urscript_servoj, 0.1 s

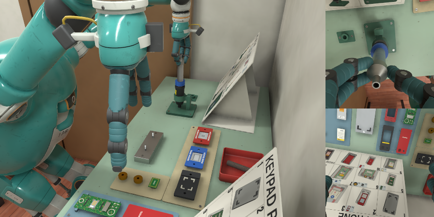R joints 165 35 98 54 52 111 30, 490 -490 357, 0 0 -100, 0 100 0, 126, tips 0 -75 146, 12 74 147, -12 74 147. L joints 151 65 -94 88 116 -98 120, 541 170 217, 1 4 -100, -39 -92 -4, 17, tips 0 16 144, 12 -17 146, -12 -18 146. Torso joints 296. Base. Camera 563 -793 552, -8 87 -49, 100 9 -1
servoj([2.8807, 0.6038, 1.7127, 0.9395, 0.9009, 1.9325, 0.5164]) # right
rq_move(0) # right
set_thumb([0.000, -0.075, 0.146]) # right
set_index([0.012, 0.074, 0.147]) # right
set_middle([-0.012, 0.074, 0.147]) # right
servoj([2.6285, 1.1369, -1.6365, 1.5282, 2.0306, -1.7145, 2.0973]) # left
rq_move(221) # left
set_thumb([0.000, 0.016, 0.144]) # left
set_index([0.012, -0.017, 0.146]) # left
set_middle([-0.012, -0.018, 0.146]) # left
set_torso([0.296])
set_base([0.000, 0.000, 0.0000])

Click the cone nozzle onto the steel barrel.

servoj([2.8803, 0.6050, 1.7130, 0.9359, 0.9014, 1.9339, 0.5185]) # right
servoj([2.6132, 1.1408, -1.6413, 1.5471, 2.0246, -1.6962, 2.1046]) # left
rq_move(251) # left
set_thumb([0.000, -0.009, 0.132]) # left
set_index([0.012, 0.005, 0.137]) # left
set_middle([-0.012, 0.004, 0.136]) # left
set_base([0.000, 0.000, -0.0001])
